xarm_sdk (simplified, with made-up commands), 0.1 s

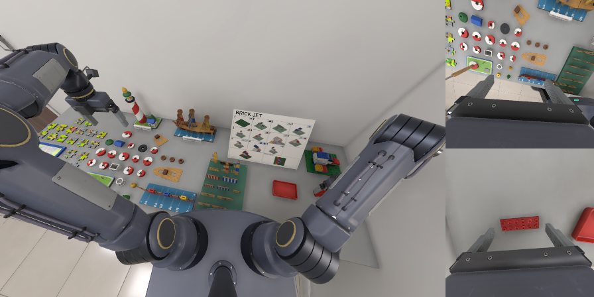R 329 -523 43, 1 0 -100, -10 100 0, 110. L 416 454 398, 0 0 -100, 0 -100 0, 110. Base. Camera 44 4 805, 56 3 -83, 6 -100 0
right.set_servo_cartesian([329.3, -523.3, 43.2, -180.0, 0.6, -174.5])
right.set_gripper_position(848)
left.set_servo_cartesian([415.6, 454.0, 397.6, -180.0, 0.1, 0.0])
left.set_gripper_position(850)
base.move(0.0, 0.0, 0.0)

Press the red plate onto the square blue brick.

right.set_servo_cartesian([329.1, -522.7, 39.5, -179.9, 0.6, -174.5])
left.set_servo_cartesian([415.7, 454.0, 397.5, -180.0, 0.1, 0.0])
base.move(0.1, 0.2, 0.0)
